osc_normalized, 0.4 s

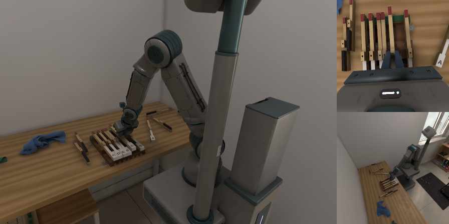R 495 140 83, 55 -1 -83, 0 -100 1, 11. Base. Camera -376 561 649, 70 -58 -41, -62 -78 5

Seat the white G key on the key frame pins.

[0.002, 0.003, -0.086, 0.000, 0.000, 0.000, 1.00, 0.000, 0.000, 0.000]
